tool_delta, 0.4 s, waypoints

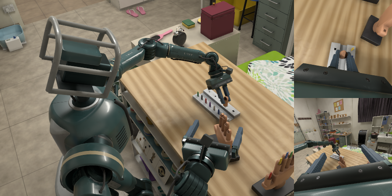R 130 637 575, 44 7 90, 89 -13 -43, 110. L 275 1013 1090, 28 80 -53, -89 1 -46, 21. Base. Camera 1878, -6 66 75, 100 10 0

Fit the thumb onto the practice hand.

R500500500 L596613498482501525479 B500500500
